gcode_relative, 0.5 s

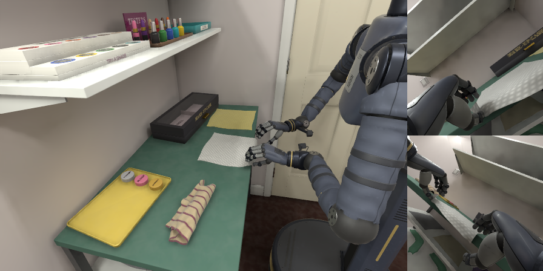R 392 -153 453, 58 50 -64, 49 42 77, 56, tips 15 12 125, 21 82 126, 4 82 125, -13 82 121, -27 85 109. L 393 64 481, 76 8 -65, -64 -7 -76, 28, tips 15 -25 124, 21 -68 125, 4 -68 125, -13 -69 121, -27 -70 110. Base. Camera 230 784 1021, 40 -77 -50, -90 -44 -6

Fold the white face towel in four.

T1 G91 G1 X16.3 Y20.9 Z-1.7
T2 G91 G1 X0.0 Y0.0 Z0.0 A0.0 B0.0 C0.0 S28.5
